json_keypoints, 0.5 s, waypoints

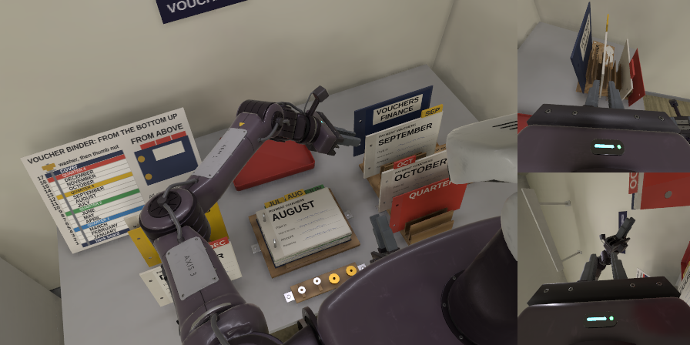R 350 -121 216, 82 1 58, 58 0 -82, 25. L 555 -156 250, -8 -83 -55, -98 -2 18, 15. Base. Camera 6 198 1034, 56 -12 -82, -33 -94 -9
{"right": {"points": [251.7, -122.5, 146.6, 336.4, -121.3, 234.6, 362.7, -121.3, 197.6]}, "left": {"points": [564.9, -55.9, 315.8, 537.3, -156.1, 253.3, 572.2, -155.4, 246.9]}, "base": [0.0, 0.0, 0.000]}

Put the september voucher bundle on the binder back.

{"right": {"points": [250.7, -122.0, 147.1, 335.4, -120.9, 235.1, 361.7, -120.8, 198.1]}, "left": {"points": [564.5, -99.9, 291.8, 535.6, -198.0, 226.5, 570.5, -197.7, 220.3]}, "base": [0.1, -0.1, 0.000]}
